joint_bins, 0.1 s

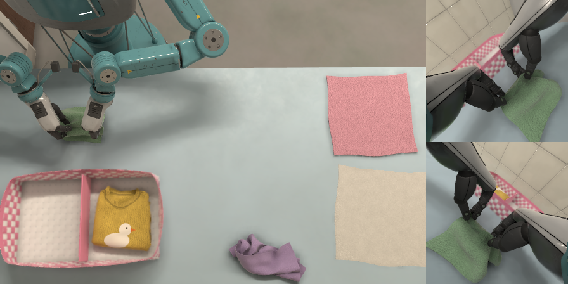R joints 69 28 -80 117 28 -76 77, 474 -6 838, 0 18 -98, 97 24 5, 3, tips 17 38 125, 21 55 126, 5 56 125. L joints 60 39 -68 123 30 -74 65, 476 76 839, 0 -18 -98, -97 24 -4, 0, tips 16 -36 125, 22 -51 126, 4 -52 124. Torso joints 242. Base. Camera 818 418 2042, -23 0 -97, 1 100 0

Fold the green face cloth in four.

127 129 127 131 125 127 130 0 128 128 128 128 128 128 128 128 128 126 129 127 132 124 126 130 0 128 128 128 128 128 128 128 128 128 128 128 128 128
